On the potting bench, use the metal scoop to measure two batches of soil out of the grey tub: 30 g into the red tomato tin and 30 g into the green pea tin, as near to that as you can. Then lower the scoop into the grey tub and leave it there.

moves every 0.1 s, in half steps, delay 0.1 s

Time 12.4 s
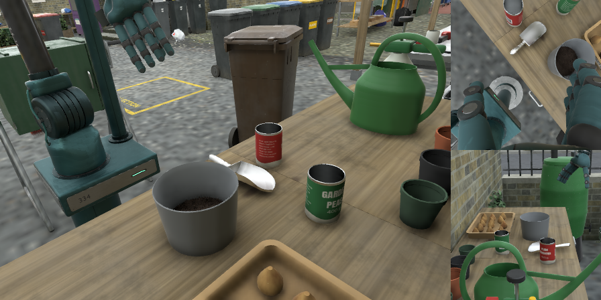C529 R459530424542591496512490401126t500424645i535574647m512574647r488574647l465574647

hold
R503500500500496500500t500503500i500496500m500496500r500496500l500496500
R510502500498490501500t500507500i500493500m500493500r500493500l500493500
R518506501498480501500t500510500i500491500m500491500r500491500l500491500
R527512502497472502500t500510499i500490499m500490499r500490499l500490499
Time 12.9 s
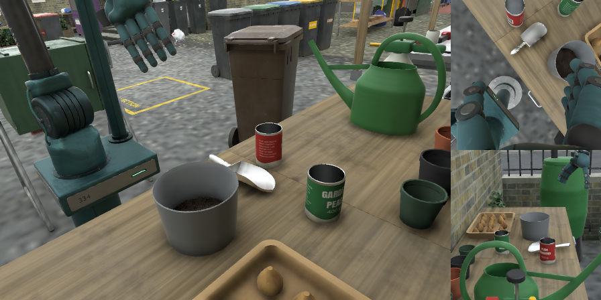C529 R461530425541591498518490402117t500431645i535566647m512566647r488566647l465566647

R530518502496466501500t500509499i500490499m500490499r500490499l500490499
R532524502494462502500t500508500i500490500m500490500r500490500l500490500
R530528502496460501500t500507499i500490500m500490500r500490500l500490500
R527530502496458501500t500507499i500489500m500489500r500489500l500489500
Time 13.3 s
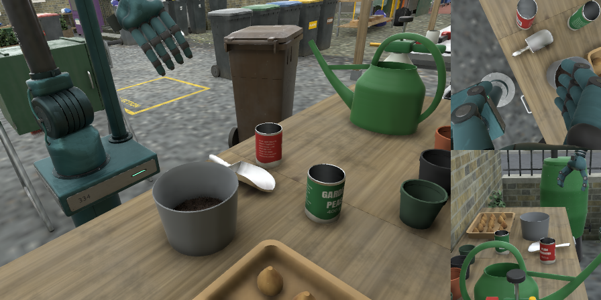C529 R466534425540592505541487410096t500440645i535554647m512554647r488554647l465554647

R524532501494458499500t500507499i500488500m500488500r500488500l500488500
R524534501494458499500t500508500i500488500m500488500r500488500l500488500
R523536500494460499500t500509500i500488500m500488500r500488500l500488500
R521536501494460499500t500510500i500489500m500489500r500489500l500489500
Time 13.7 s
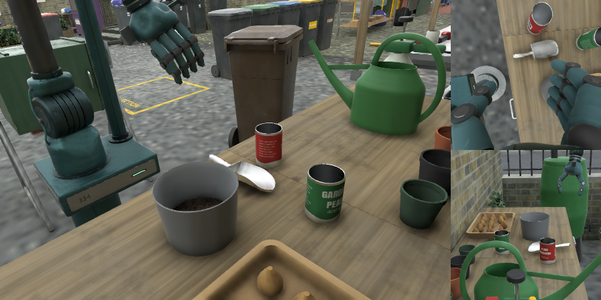C529 R471541425537592512564484425074t500447645i535540647m512540647r488540647l465540647

R518538501494460499500t500511500i500490500m500490500r500490500l500490500
R518538501494458499500t500511500i500495500m500495500r500495500l500495500
R517536502494458499500t500511500i500496500m500496500r500496500l500496500
R517538502495458497500t500511500
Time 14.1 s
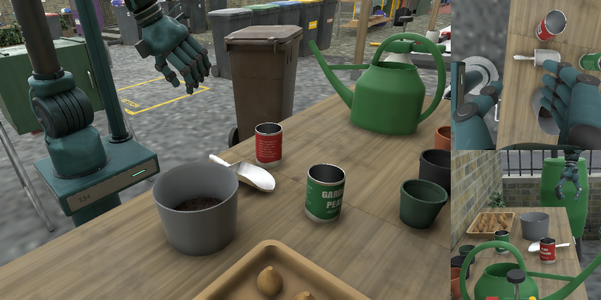C529 R474548426533592519582481446055t500457645i535531647m512531647r488531647l465531647

R516538500495460497500t500511500
R514540499495460497500t500504500i500497500m500497500r500497500l500497500
R513538500495460497500t500512497i500494499m500494499r500494499l500494499
R513540500495458497500t500502500i500499500m500499500r500499500l500499500
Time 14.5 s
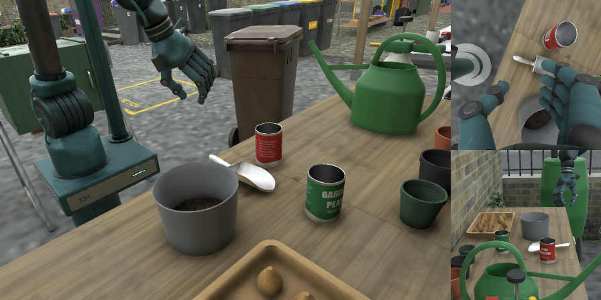C529 R477555426530592524593478470043t500466644i535528646m512528646r488528646l465528646

R513540500496458495500t500504499i500500499m500500499r500500499l500500499
R513542500498458497500t500500501i500503500m500503500r500503500l500503500
R511540501496460495500
R511540501496460495500
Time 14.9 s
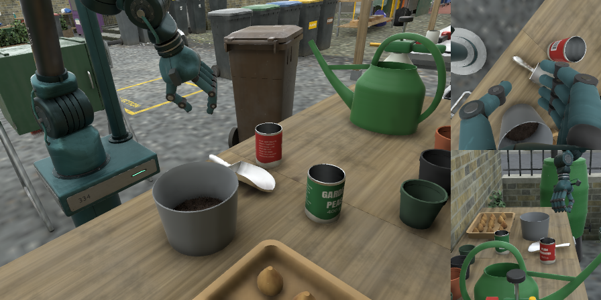C529 R479563426525592529597475497042t500468644i535528646m512528646r488528646l465528646

R510540500496460495500
R510540500496460495500
R508540501498458494500
R508540501498458494500
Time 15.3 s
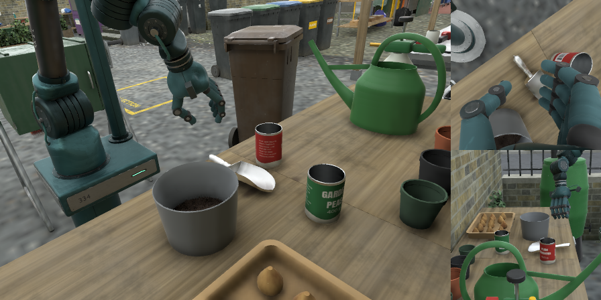C529 R481570426520592533593472523042t500468645i535529646m512529646r488529646l465529646

R507542499498458494500
R507540499498460494500
R506542501499460496500
R506540501501460494500
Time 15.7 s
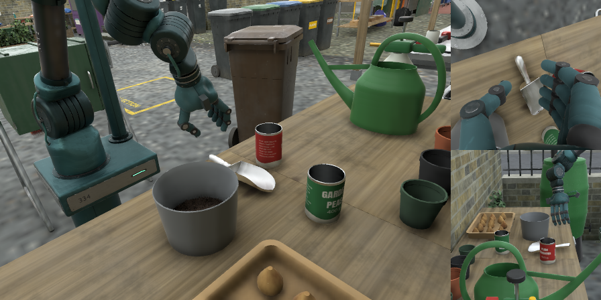C529 R482578426513592537582469548042t500468645i535529646m512529646r488529646l465529646

R506540501501462494500
R504540499499466496500
R503538500500478497500
R503540500499490498500
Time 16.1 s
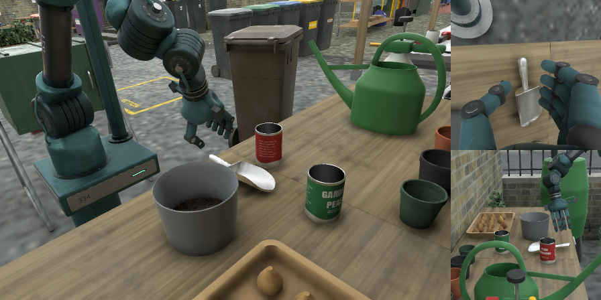C529 R483586427508592539569467565042t500468645i535529646m512529646r488529646l465529646

R502530499
hold
R500504500500500500500
R500500500
